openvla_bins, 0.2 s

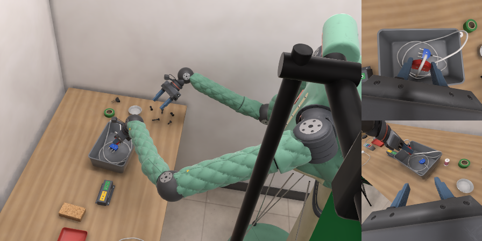R -119 -94 2140, -70 71 10, -55 -62 56, 64. L -324 95 2056, -50 39 77, 53 -57 63, 45. Camera 1675, 7 -70 -71

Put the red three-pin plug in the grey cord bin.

128 128 128 128 128 128 148 126 153 136 115 143 112 81
